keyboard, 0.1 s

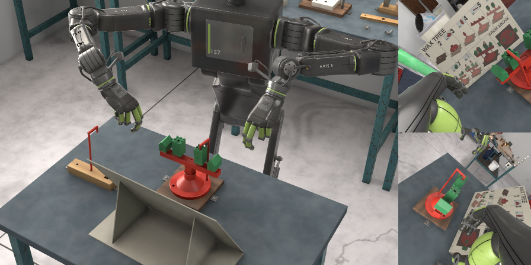R -226 1100 1469, -2 100 -2, 85 1 -53, 38, tips 15 20 124, 24 74 125, 6 74 125, -10 40 66, -22 39 60. L 162 1088 1378, 1 100 0, 64 0 77, 63, tips 15 -8 125, 24 -86 125, 6 -85 126, -10 -40 66, -21 -39 60. Base. Camera 1327, 0 61 79, 100 1 0

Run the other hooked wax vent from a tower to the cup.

R> a22 f1 w4
